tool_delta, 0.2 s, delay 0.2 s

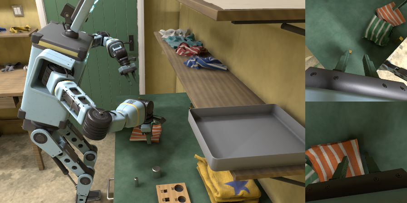R -14 780 1054, 12 99 11, -10 13 -99, 44. L -124 648 1486, 41 81 -42, -72 0 -69, 38. Base. Camera 1600, 0 47 88, 100 0 0

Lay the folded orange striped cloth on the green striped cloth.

R500501506 L500500500 B500500500
